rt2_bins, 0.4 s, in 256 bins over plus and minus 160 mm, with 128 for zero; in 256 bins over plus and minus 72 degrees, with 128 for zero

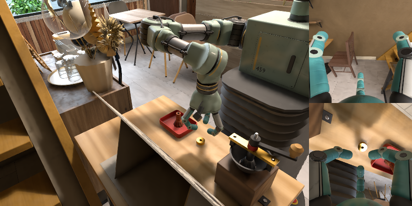R 407 -23 75, 0 0 -100, 0 -100 0, 38, tips 0 -27 132, 23 14 132, -23 14 133. L 399 508 381, 99 14 -7, 15 -89 43, 142, tips 0 82 147, 71 -41 147, -71 -41 147. Base. Camera 802 324 540, -43 -70 -57, -82 56 -7

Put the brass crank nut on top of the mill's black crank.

0 128 125 109 128 128 131 186 128 128 128 128 128 128 128 128 128 128 128 128 128 128 128 0 128 128 128 128 128 128 128 128 128 128 128 128
